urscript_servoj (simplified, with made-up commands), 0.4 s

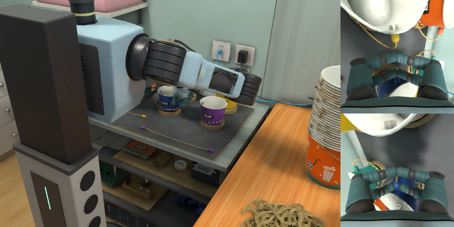R joints 61 35 -85 107 -145 71 80, 511 -68 69, 50 11 -86, -87 7 -50, 0, tips 19 -6 107, 19 6 107, -19 11 108, -19 -12 108. L joints 51 31 -74 106 -155 86 67, 515 94 76, 53 8 -85, 85 -7 52, 0, tips 19 4 109, 19 -6 110, -19 -6 109, -19 6 109. Torso joints 646. Base. Camera -578 -630 707, 75 44 -50, 51 -86 1
right: servoj([1.0570, 0.6123, -1.4900, 1.8668, -2.5256, 1.2359, 1.4033])
right: rq_move(255)
right: set_thumb([0.019, -0.006, 0.107])
right: set_index([0.019, 0.006, 0.107])
right: set_middle([-0.019, 0.011, 0.108])
right: set_ring([-0.019, -0.012, 0.108])
left: servoj([0.8884, 0.5440, -1.2958, 1.8547, -2.7014, 1.5004, 1.1746])
left: rq_move(255)
left: set_thumb([0.019, 0.004, 0.109])
left: set_index([0.019, -0.006, 0.110])
left: set_middle([-0.019, -0.006, 0.109])
left: set_ring([-0.019, 0.006, 0.109])
set_torso([0.646])
set_base([0.000, 0.000, 0.0000])

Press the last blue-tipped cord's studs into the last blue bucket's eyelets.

right: servoj([1.0694, 0.6232, -1.4993, 1.8994, -2.5482, 1.2834, 1.4107])
right: rq_move(216)
right: set_thumb([0.019, -0.017, 0.109])
right: set_index([0.019, 0.017, 0.109])
right: set_middle([-0.019, 0.019, 0.109])
right: set_ring([-0.019, -0.019, 0.110])
left: servoj([0.8832, 0.5643, -1.2847, 1.8846, -2.7002, 1.4940, 1.1873])
left: rq_move(221)
left: set_thumb([0.019, 0.016, 0.109])
left: set_index([0.019, -0.015, 0.109])
left: set_middle([-0.019, -0.018, 0.110])
left: set_ring([-0.019, 0.019, 0.109])
